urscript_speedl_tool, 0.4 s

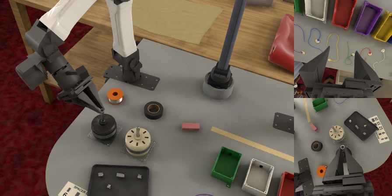R -126 649 550, 56 74 -38, -59 3 -81, 11. L 366 665 273, 0 100 3, 93 1 -36, 75. Camera 785, 0 74 67, 100 -1 0

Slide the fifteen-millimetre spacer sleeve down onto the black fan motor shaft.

speedl(in_tool([-0.048, -0.043, -0.023, -0.35, 0.56, 0.31]), a=5) # right
rq_move(252) # right
speedl(in_tool([0.000, 0.000, 0.000, 0.00, 0.00, 0.00]), a=5) # left
rq_move(0) # left
